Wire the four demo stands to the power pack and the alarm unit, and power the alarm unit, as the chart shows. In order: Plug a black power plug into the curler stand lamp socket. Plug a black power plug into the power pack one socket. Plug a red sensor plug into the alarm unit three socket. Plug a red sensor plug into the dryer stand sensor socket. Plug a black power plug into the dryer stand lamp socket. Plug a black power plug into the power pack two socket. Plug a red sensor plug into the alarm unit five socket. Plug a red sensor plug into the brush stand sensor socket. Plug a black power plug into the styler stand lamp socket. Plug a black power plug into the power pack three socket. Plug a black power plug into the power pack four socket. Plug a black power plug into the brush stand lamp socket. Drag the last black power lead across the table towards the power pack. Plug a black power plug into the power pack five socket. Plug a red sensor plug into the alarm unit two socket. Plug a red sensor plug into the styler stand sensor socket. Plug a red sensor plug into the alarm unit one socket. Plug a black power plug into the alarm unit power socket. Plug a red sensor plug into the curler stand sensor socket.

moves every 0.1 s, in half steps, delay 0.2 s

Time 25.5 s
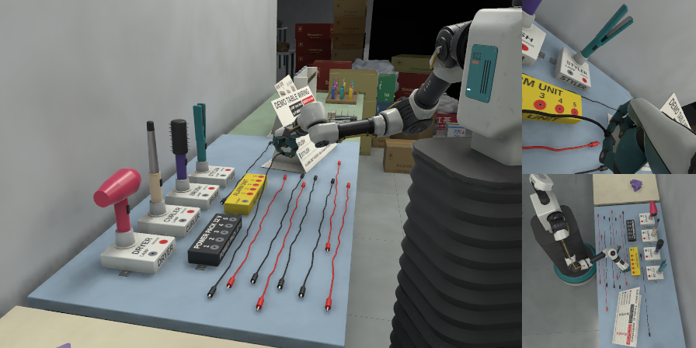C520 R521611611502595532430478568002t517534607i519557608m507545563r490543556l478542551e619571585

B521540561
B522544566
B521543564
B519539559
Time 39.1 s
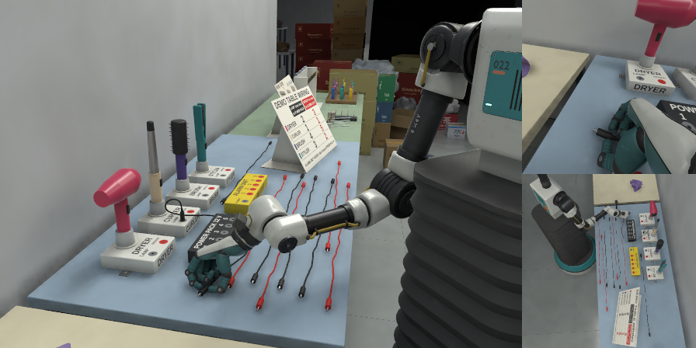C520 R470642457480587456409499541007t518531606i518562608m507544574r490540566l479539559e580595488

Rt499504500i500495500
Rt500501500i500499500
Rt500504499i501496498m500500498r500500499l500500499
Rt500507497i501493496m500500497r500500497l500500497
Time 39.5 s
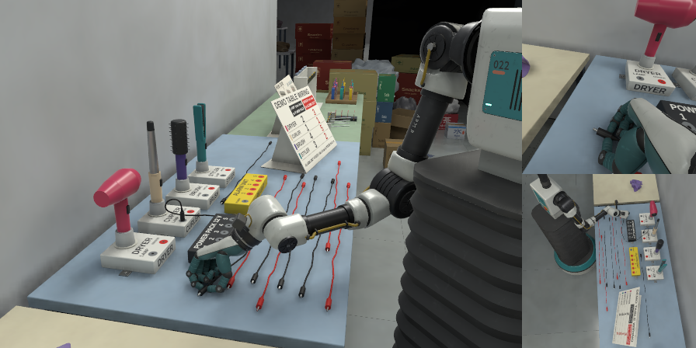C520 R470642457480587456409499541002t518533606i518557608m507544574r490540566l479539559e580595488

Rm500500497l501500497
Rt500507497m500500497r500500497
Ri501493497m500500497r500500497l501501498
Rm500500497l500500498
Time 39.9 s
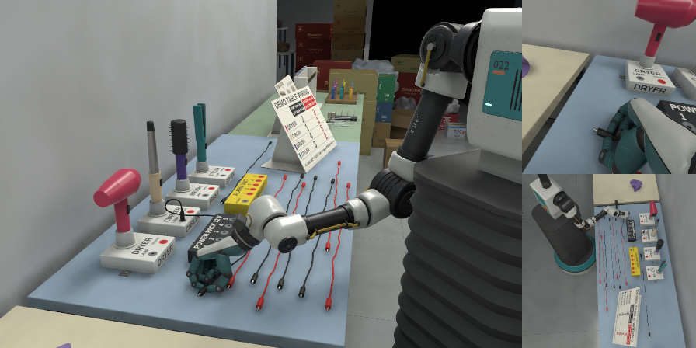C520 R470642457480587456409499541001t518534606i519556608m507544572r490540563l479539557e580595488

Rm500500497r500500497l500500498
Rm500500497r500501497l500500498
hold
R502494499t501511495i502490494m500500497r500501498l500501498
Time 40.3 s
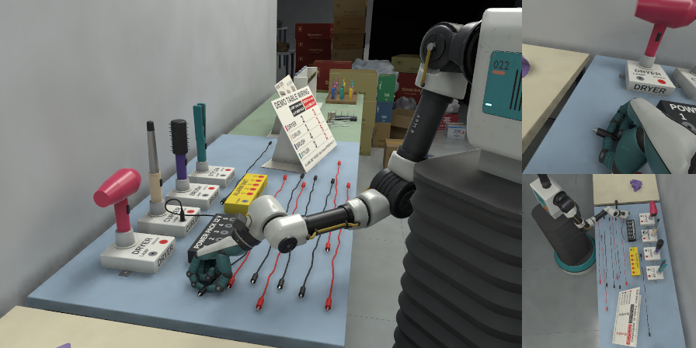C520 R470642457480587456409499541001t518534606i519556608m507544567r490540559l479539554e580595488

R502482499t501515492i503486491r500501498
R502464499503500500500t502513493i503487492m500501498
R502448499507500500500t501509496i502491495m500501498l500501499
R502432499514500495500t501507497i502493496r500501499
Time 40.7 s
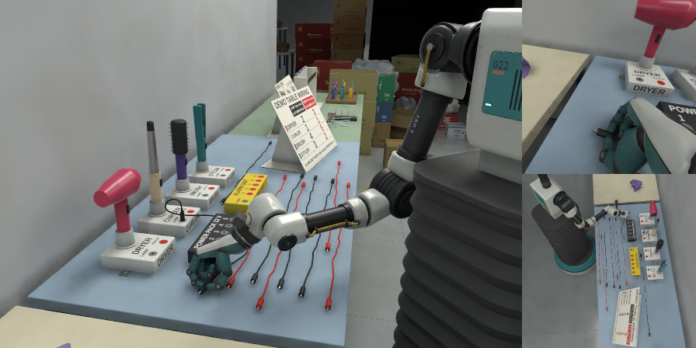C520 R470639458480588456409499541000t518535606i519556608m507544564r490542557l478540552e581595489

R499414498523498490500l500501499
R498404501530498487500i501492496r499501499
R500400503535500486500t501509496i501490495
R501406504535500486500t501511495i501489494
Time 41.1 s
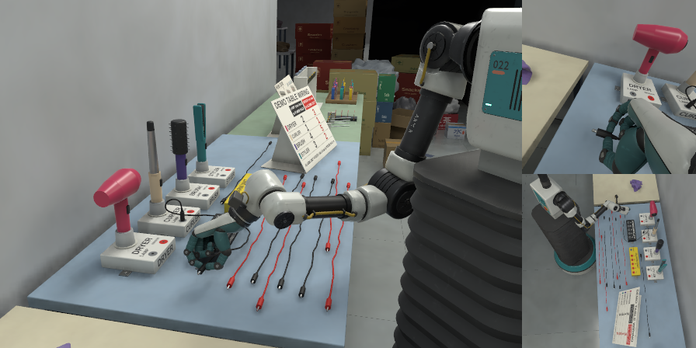C520 R470625458484593467408499540001t518535606i520556608m507545563r490542556l478542551e578594487

R500408507536500485500t502513493i501487492
R501412512536500485500t502515492i499486491
R501416514536500485500t503516491i499485490
R503418518536500485500i501485490
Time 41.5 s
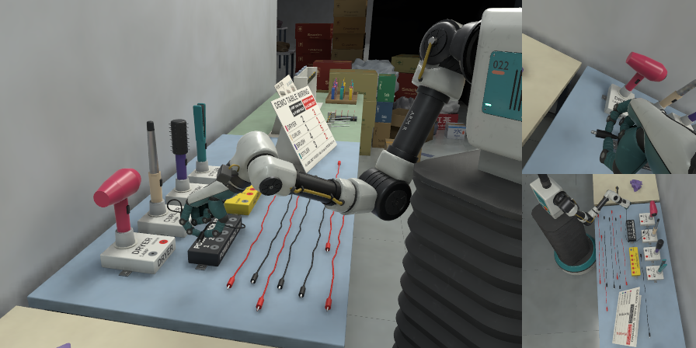C520 R470607461493599491408498540001t517534607i521555608m507545563r489543556l478542551e569591477

R503422520536500485500
R504428525536500485500t504516491
R504432532536500485500
R505442544536500485500t503512493i501489493
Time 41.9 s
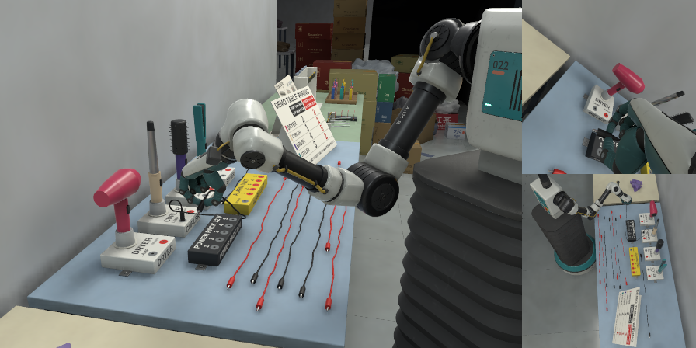C520 R471591466504599516408497539000t517535606i520555608m507545563r489543556l478542551e559584468

R507456555538500487500t502510494i501491494
R506484561538500487500t502507496i500493496
R506518561535500486500
R506546551535500486500i500493496
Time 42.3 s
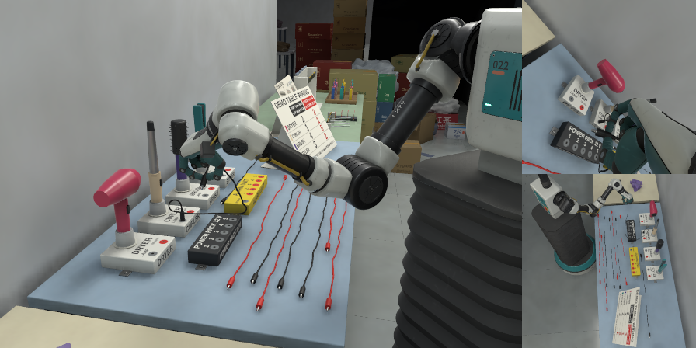C520 R472581479515589544408496538001t518534606i520555608m507545563r489543556l478542551e552579467

R506564541535500486500
R506576531535500486500
R505584524536498488500
R502590516536498488500
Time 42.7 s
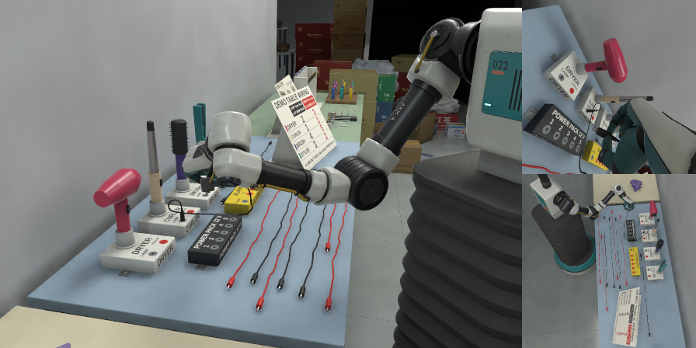C520 R472591488522575562407497538001t519534606i519555608m507545563r489543556l478542551e554582471

R502592513533500487500
R502586509529500488500
R502580503526500491500
R503564500518500494500t501508497
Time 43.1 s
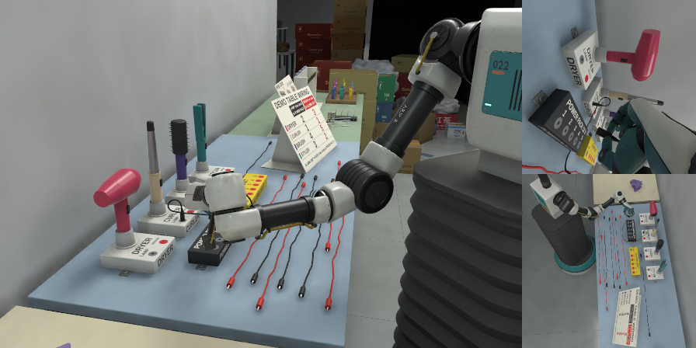C520 R473612493529553580407497536001t519534606i519555608m507545563r489543556l478542551e556583471

R503546500508498497500
R503526500t501510496i502491495
R504510499500500500500t500508496i501493496
hold
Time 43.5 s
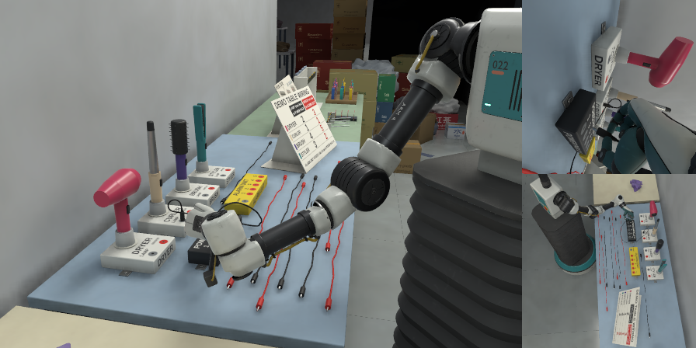C520 R473622493530545584407497535001t519534606i519555608m507545563r489543556l478542551e554581469

hold
Rt501507497
hold
hold
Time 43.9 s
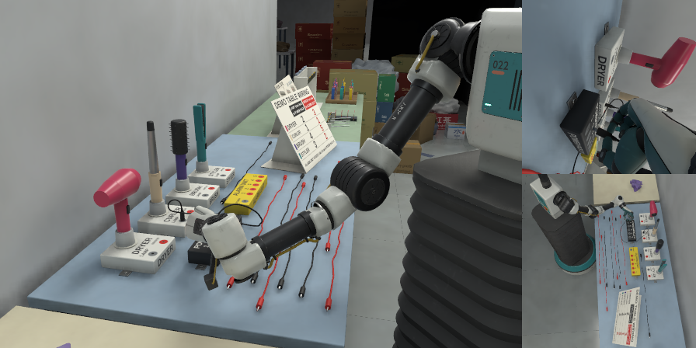C520 R473623493531545584407497536001t518534606i519556608m507545563r489543556l478542551e554581468

R506500501
R507502502
R507506502
R504506502
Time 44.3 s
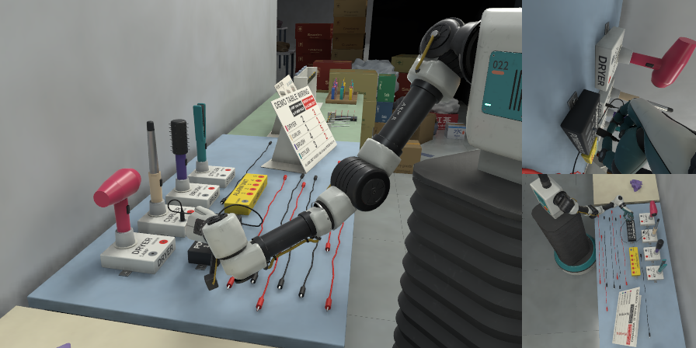C520 R473623493531545584407497536001t519534606i519556608m507545563r489543556l478542551e554581469

R503506500
R502504499
R503504498
Rt501510495i502491494
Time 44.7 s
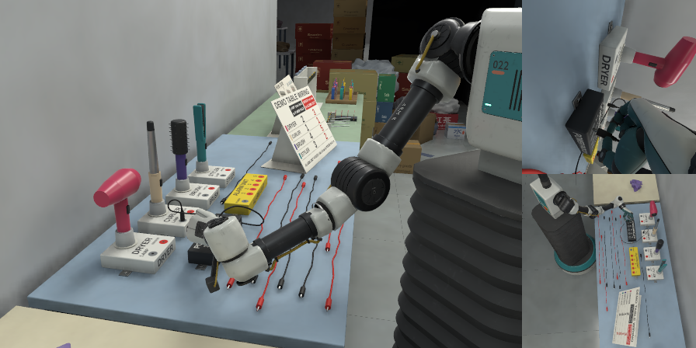C520 R474625494531545584407496536001t518534606i519556608m507545563r489543556l478542551e554581468

Rt501512494i502489493
R503502500t502513493i503487492
Rt502514492i502485490
Rt503516491i500483487
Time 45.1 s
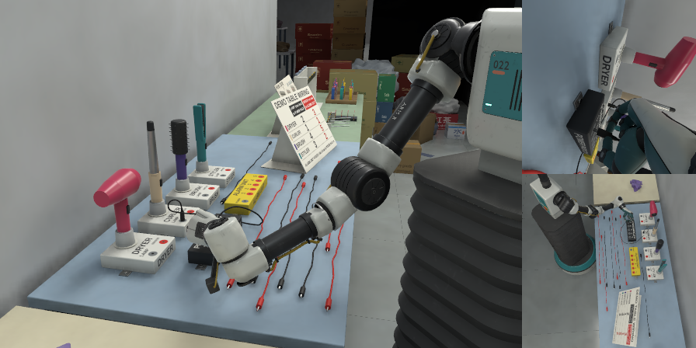C520 R473625494531545584407496536001t518535606i522557609m507545563r489543556l478542551e554581468

hold
Ri504484489
hold
hold
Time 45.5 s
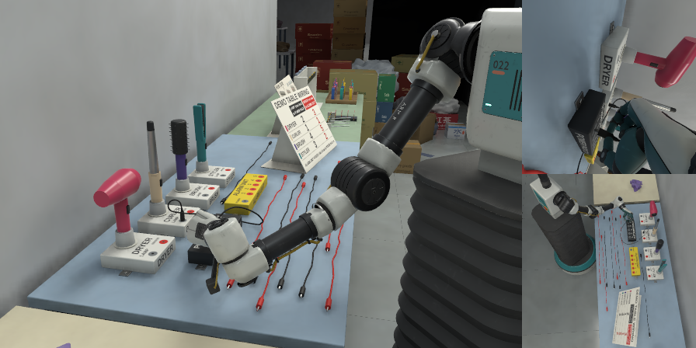C520 R474626494531545584407496536000t517535606i519556608m507545563r489543556l478542551e554581468

hold
R502500496504500499500t504519489i504482487
R501500494509500498500
R499502496510500497500i504482486
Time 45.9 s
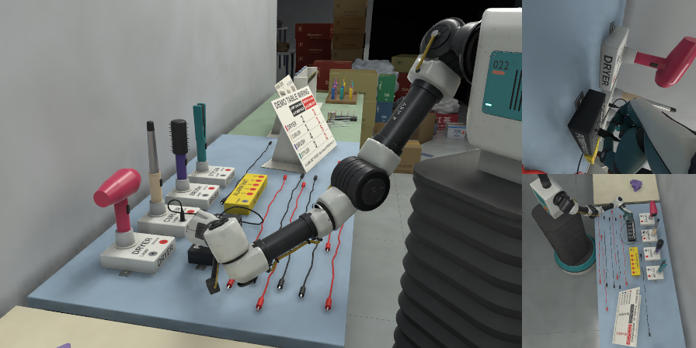C520 R474626494531544585407496536000t517535606i519556608m507545563r489543556l478542551e554581468

R499504496509500496500
R502508496508500497500
R502512496506498498500
hold
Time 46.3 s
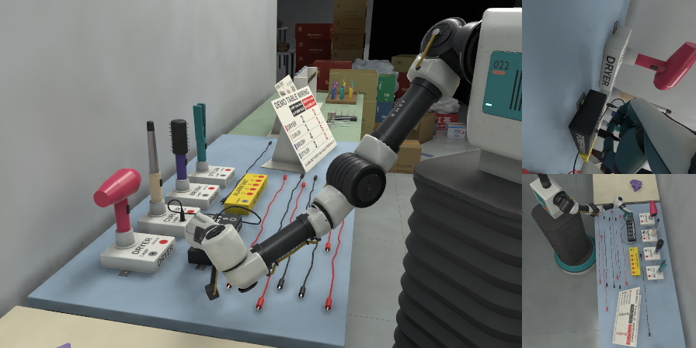C520 R473626493532537587407496536000t516535606i519556608m507545563r489543556l478542551e550578466

hold
hold
hold
hold
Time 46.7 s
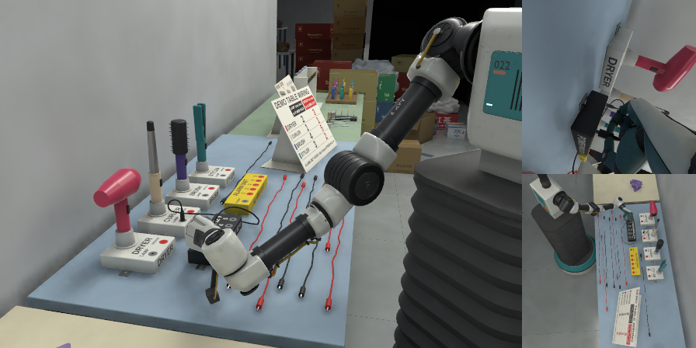C520 R473626493531536588406495535000t515535606i519556608m507545563r489543556l478542551e549577465

R504510499t507523486i505478483
R504516499t507524485i505478482
R504520499
R506522501
Rt506523484
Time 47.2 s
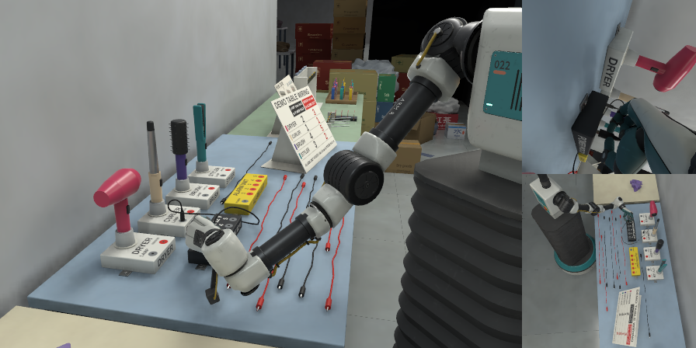C520 R473627493531536588406495535000t515535606i519556608m507545563r489543556l478542551e549576465

hold
hold
R503514500
R503508500
R502498499
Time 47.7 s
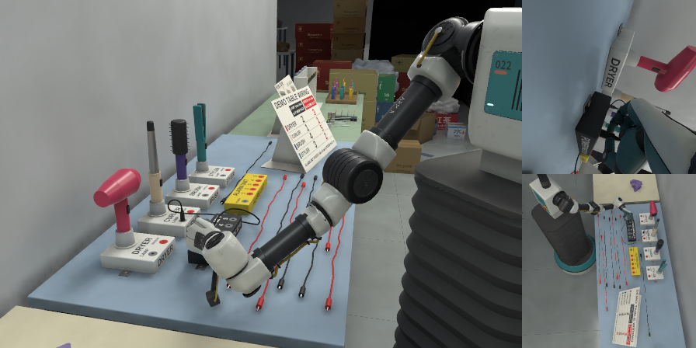C520 R473628493531536588406495535000t514536606i519556608m507545563r489543556l478542551e548575465

R502494499500502497500t504513493i503487492
Rt499500500i500499500
R502496496t500498500i500502500
R502496496t499496500i499504500
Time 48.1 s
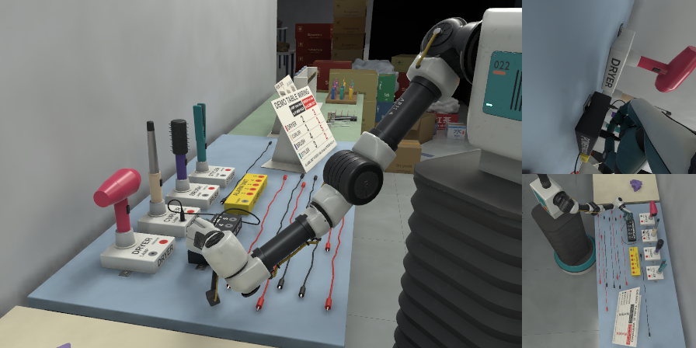C520 R473628493532536588407496536000t515535606i519556608m507545563r489543556l478542551e549576465

R500492493t501492500i499509499m500499503r500499502l500499501
R498484487t502493500i499508499m500499507r501497503l501497503
R495474481497500502500t503498500i500505499m499499508r500498506l500499504
R496464478492500503500i500501500m499499507r500499504l501499503
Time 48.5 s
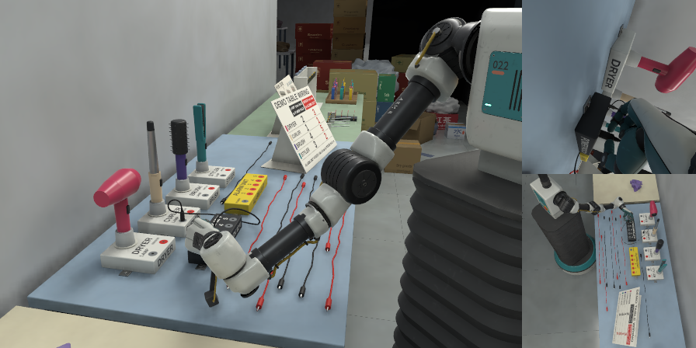C520 R473627492532536588407496536009t514529606i518563608m507544564r490542557l478541551e548575464

R497458480485498504500t501502500i500499500m500500505r500500503l500501504
R497452482479498506500m500500503r500500502l501499504
R496446488476496508500r500500502l501499504
R494440492473494508500r500500502
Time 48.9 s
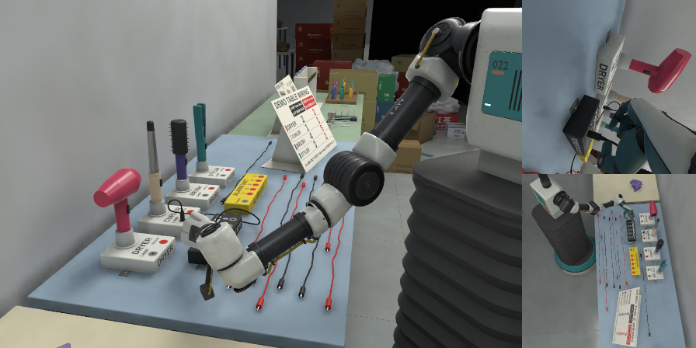C520 R471622488531541586407497535011t517529606i518565608m506543572r490540562l478540555e550577464

R496434501470494507500t500497500i500503500r500500502
R497430510468494507500r500500502
R499430521466492508500
R499432531464492509500
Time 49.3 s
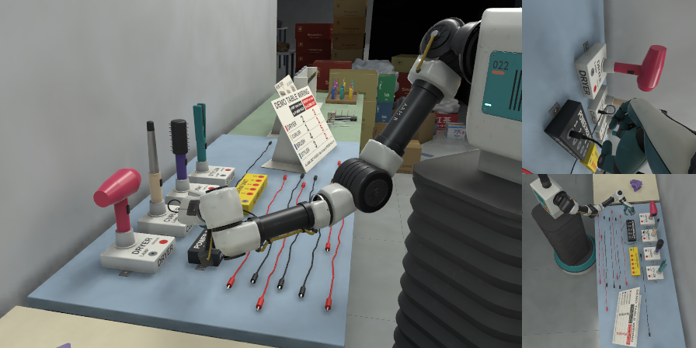C520 R469609486524561575405499532012t517528606i518566608m506543574r490540565l479539559e556582469

R500436543468492507500
R501438554472490506500
R502446569480488503500
R502454586490486500500
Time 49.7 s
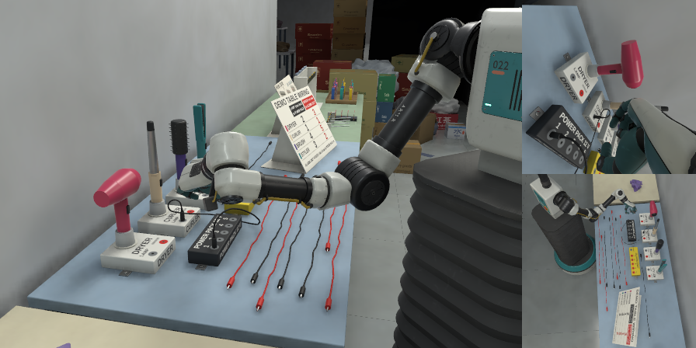C520 R469598492517577561404500527014t517526606i518568608m506543574r490540566l479539559e556584477

R504470595497486500500
R504484592500486500500
R505492569502488499500
R504494532
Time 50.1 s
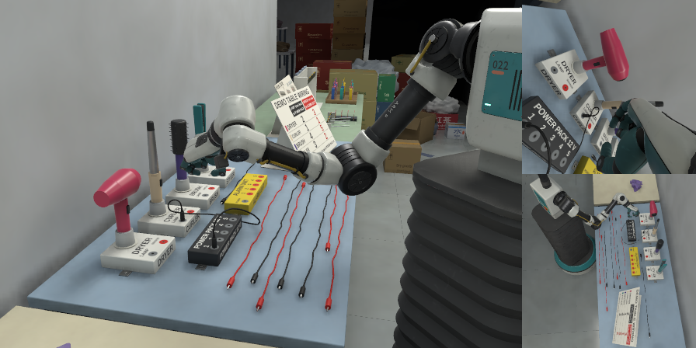C520 R468590511510583555401502516014t517526606i518568608m506543574r490540566l479539559e556582506

hold
hold
R500498497
hold
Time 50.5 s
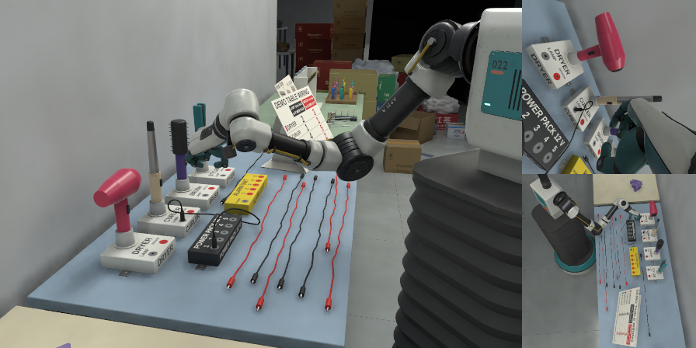C520 R469589518508583556401502512014t517526606i518568608m506543574r490540566l479539559e557580512

B498496494
B493490483
B488483471
B484476460
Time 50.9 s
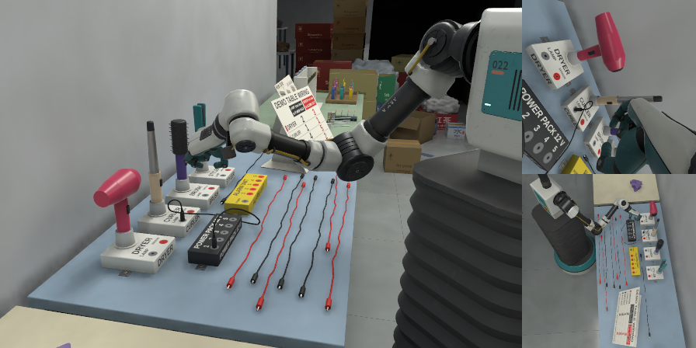C520 R469589519509583556401502513014t517526606i518568608m506543574r490540566l479539559e557580513

R506496505498500501500 B480471452
B478469448
B477467445
B478468446
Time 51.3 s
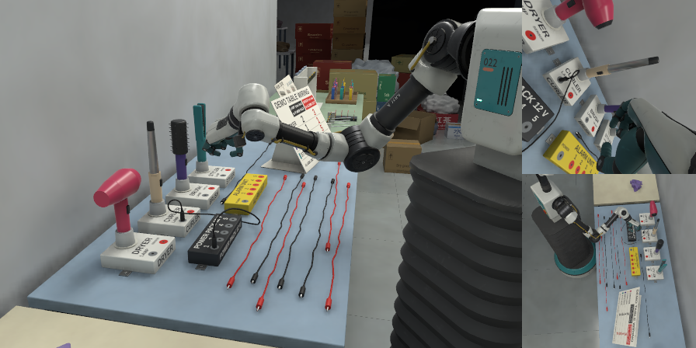C520 R480590547515583554403502523014t517526606i518568608m506543574r490540566l479539559e567580532

B479471451
B482475458
B487481467
B492487479
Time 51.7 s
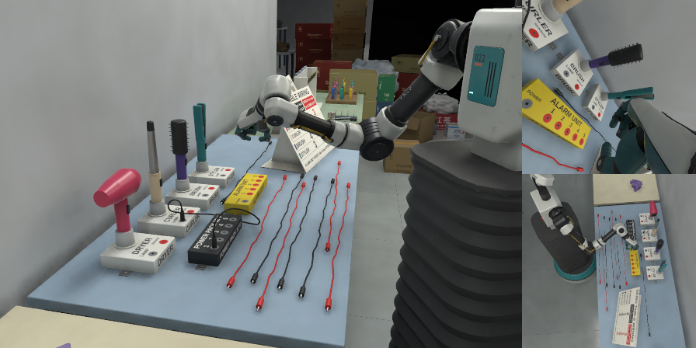C520 R503590588524583550408502540014t517526606i518568608m506543574r490540566l479539559e588580558

B497495491
hold
hold
hold
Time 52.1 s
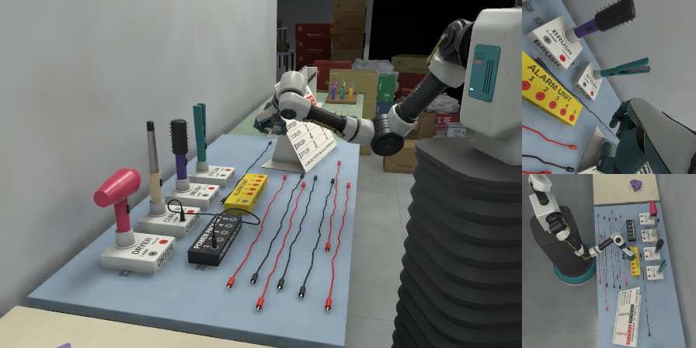C520 R512589599526583549410502544014t517526606i518568608m506543574r490540566l479539559e593580563

hold
hold
hold
hold
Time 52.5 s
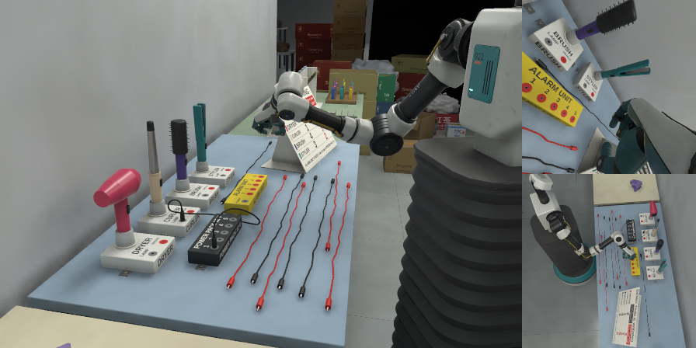C520 R511590599526583549410502544014t517526606i518568608m506543574r490540566l479539559e592580564

hold
R512492526500498500500
R525490559500496500500
R534498585501492502500
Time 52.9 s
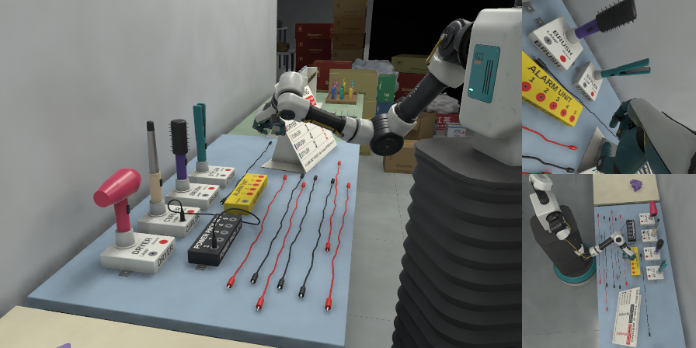C520 R511589599526583549410502544014t517526606i518568608m506543574r490540566l479539559e594579566

R535514586500490503500
R535534579498486501500
R528552567500486500500
R524570555501484502500
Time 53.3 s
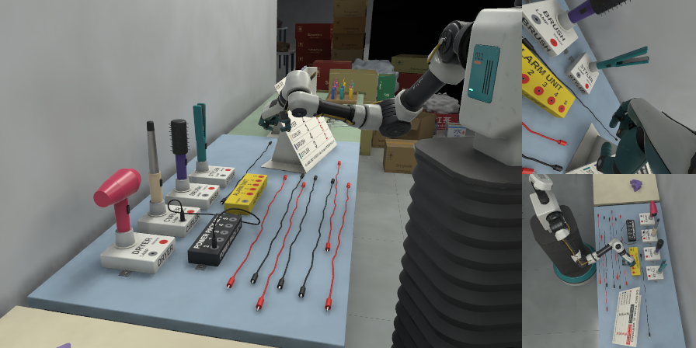C520 R517591614524583551408501540014t517526606i518568608m506543574r490540566l479539559e605569584

R519582545501484502500
R515588536500484503500
R512592529500486503500
R510596520501486502500
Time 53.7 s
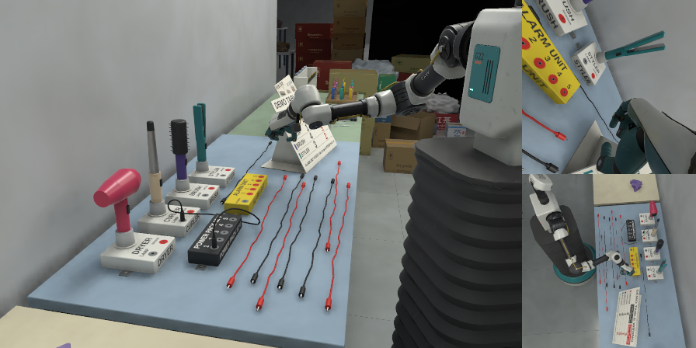C520 R522607628517583554404501528014t517526606i518568608m506543574r490540566l479539559e618560593

R507596512501486502500
R504584505501488502500
R503568500500490500500
R500548497
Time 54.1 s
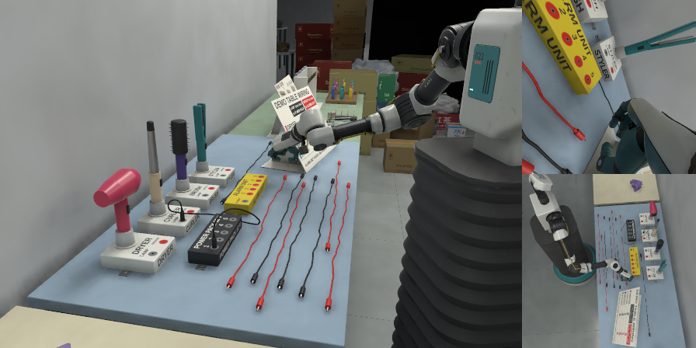C520 R524627633511583555402500519014t517526606i518568608m506543574r490540566l479539559e619571585

R500532497
R500516497501500502500
hold
hold
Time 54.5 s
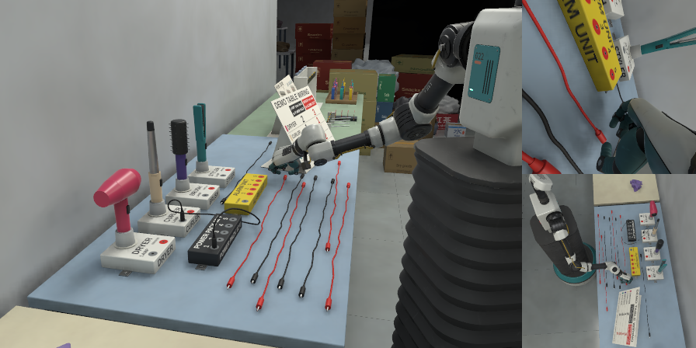C520 R524637633509583555401501516014t517526606i518568608m506543574r490540566l479539559e617575581

hold
R499504498500498500500
R497512500500496500500
R497514500
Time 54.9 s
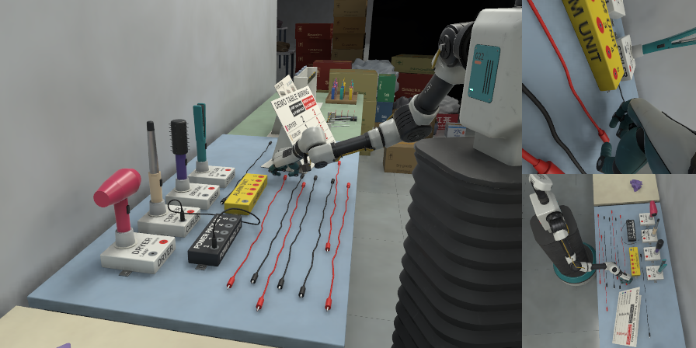C520 R524638633509583555401500516014t517526606i518568608m506543574r490540566l479539559e617575580

R500510500
R502506499
hold
hold
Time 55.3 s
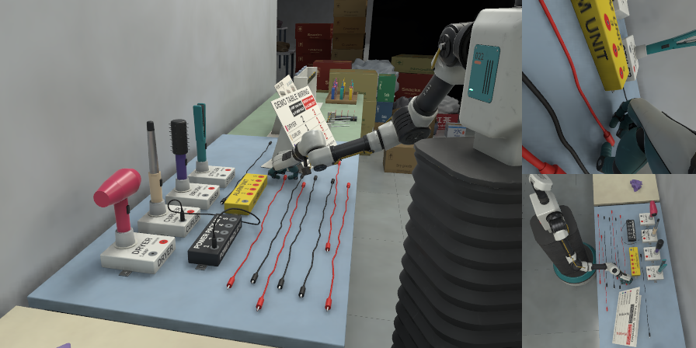C520 R523641633508583555401500514014t517526606i517568608m506543574r490540566l479539559e616577579

Rt500505500i500495500
hold
hold
Ri501495500
hold
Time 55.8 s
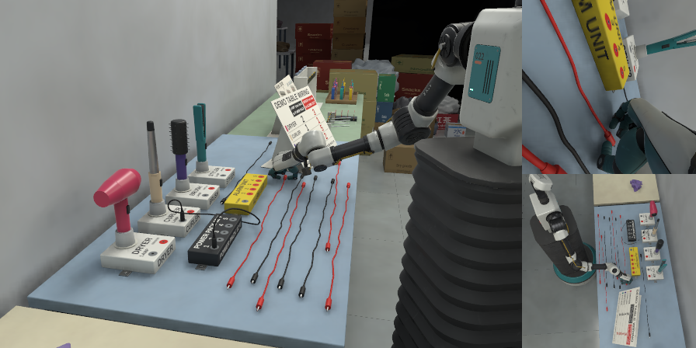C520 R523641633508583555401500514010t517529606i518565607m506543574r490540566l479539559e616577578

Rt500502500i500495500
Rt500503500i500496500
Ri500496501
Rt500503500i500496501
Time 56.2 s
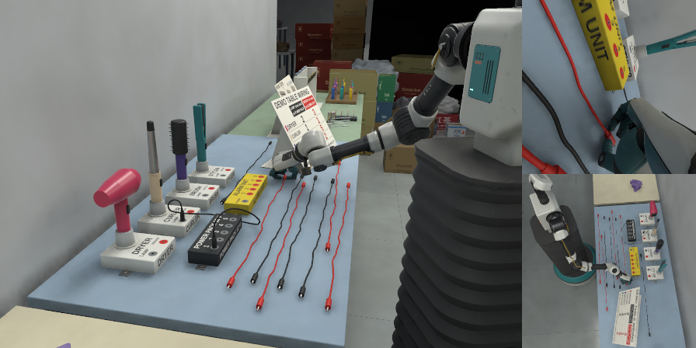C520 R523641633508583555401500514005t517532606i518560607m506543574r490540566l479539559e616577578

Rt501499500i500499500
Rt501502498i501498498m500500499r500500499l500501499
Rt501505497i501495497m500500497r500500497l501500497
Rt501506497i501495497
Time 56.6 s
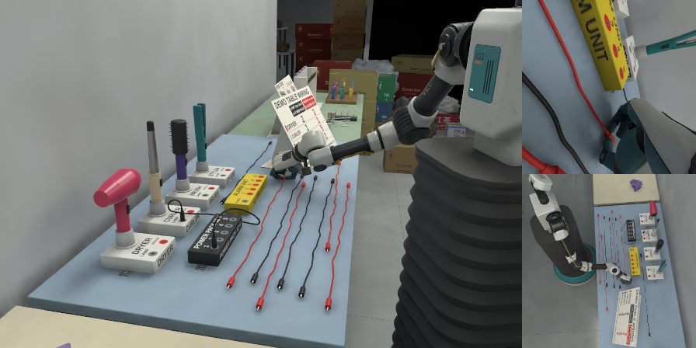C520 R523641633508583555401500514003t517533607i518558608m506543574r490540566l479539559e616577579

Rt501507498i501494498m500500497r500500497l501500497
Rm500500497r500500497l501500497
Rm500500497
R502500499t501506497m500500497r500500497l500500498
